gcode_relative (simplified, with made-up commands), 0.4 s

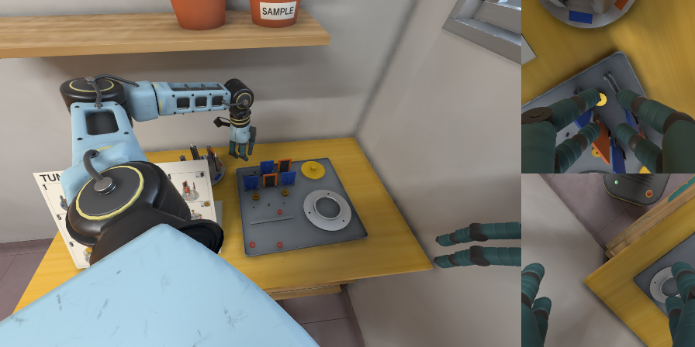R 402 -98 1161, 0 0 -100, -29 96 0, 112, tips 19 -66 131, 19 66 131, -19 66 131, -19 -66 131. L 393 494 959, 0 1 -100, 88 48 0, 14, tips 19 15 131, 19 -15 132, -19 -15 131, -19 15 131. Base. Head 49 50. Camera 103 60 1468, 42 49 -77, 76 -65 0

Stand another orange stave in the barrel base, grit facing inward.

T2 G91 G1 X27.3 Y-64.3 Z-14.9 A0.0 B-0.1 C19.5 S14.0
